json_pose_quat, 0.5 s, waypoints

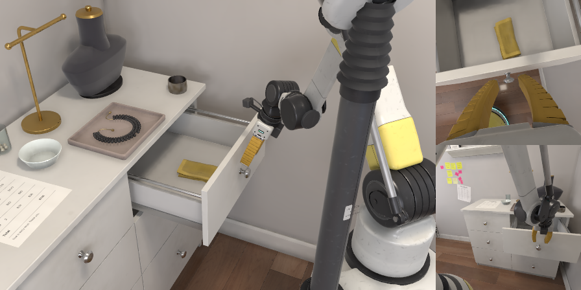R 573 85 752, 24 24 -94, 71 -71 0, 46. Camera -542 606 1680, 76 -29 -58, -36 -93 -1
{"arm": {"position": [0.573, 0.085, 0.752], "rotation": [0.065, -0.910, -0.376, -0.161], "gripper": 0.046}}

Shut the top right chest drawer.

{"arm": {"position": [0.625, 0.136, 0.750], "rotation": [0.075, -0.905, -0.374, -0.187]}}
